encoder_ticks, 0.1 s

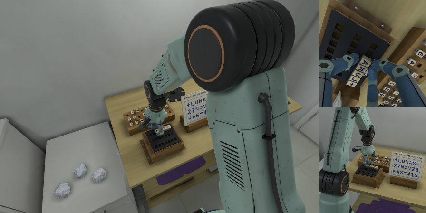R joints -2 21 114 1 34 0, 444 23 108, 6 2 -100, 100 2 6, 18, tips 0 -36 147, 7 4 147, -7 3 146. Torso joints 275. Base. Camera 46 177 705, 63 -28 -73, -41 -91 0
2021,2286,3341,2060,2435,2052,18,0,-36,147,7,4,147,-7,3,146,275,0,0,2048

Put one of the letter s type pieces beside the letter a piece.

2015,2278,3322,2057,2462,2061,17,0,-36,147,5,3,146,-6,3,146,275,0,0,2048
